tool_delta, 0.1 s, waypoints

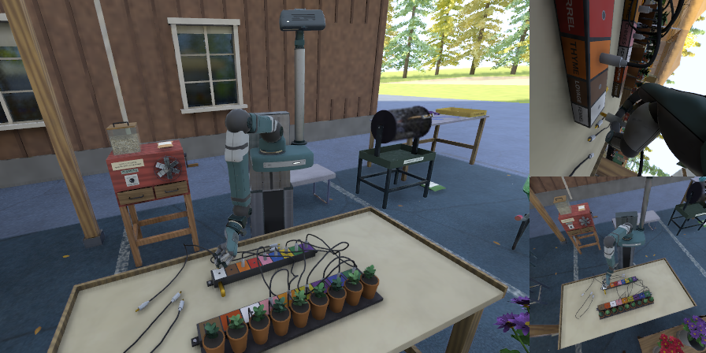R -216 639 766, -76 54 -36, 43 0 -90, 2, tips 18 34 106, 18 57 108, 6 45 62. Base. Camera 712, -2 37 93, 100 5 0

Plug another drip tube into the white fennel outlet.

R503516502499500499498t501510495i502490494m500500500 B500500500
